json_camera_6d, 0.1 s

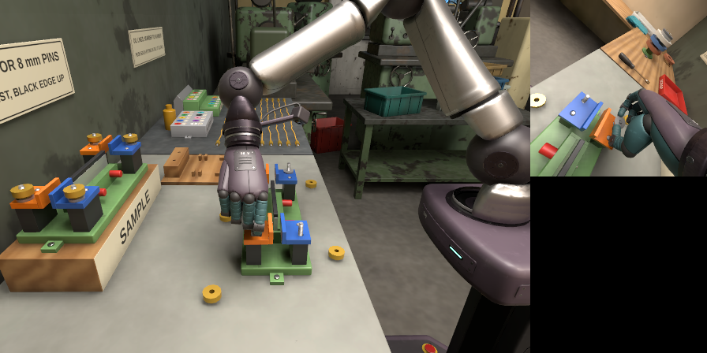R -18 88 551, -1 90 44, 10 44 -89, 8, tips 18 30 107, 19 61 108, 7 44 68, -10 41 60, -21 40 55. Base. Camera 408, 1 -90 -44
{"arm": {"position": [-0.018, 0.088, 0.551], "rotation": [0.995, -0.034, 0.091, 0.097, 0.439, -0.893], "gripper": 0.008, "thumb": [0.018, 0.030, 0.107], "index": [0.019, 0.061, 0.108], "middle": [0.007, 0.044, 0.068], "ring": [-0.010, 0.041, 0.060], "little": [-0.021, 0.040, 0.055]}, "base": [0.000, 0.000, 0.000]}

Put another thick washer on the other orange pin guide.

{"arm": {"position": [-0.018, 0.091, 0.553], "rotation": [0.995, -0.034, 0.091, 0.097, 0.439, -0.893], "gripper": 0.004, "thumb": [0.017, 0.032, 0.106], "index": [0.019, 0.057, 0.106], "middle": [0.007, 0.044, 0.068], "ring": [-0.010, 0.042, 0.059], "little": [-0.021, 0.040, 0.055]}, "base": [0.000, 0.000, 0.000]}
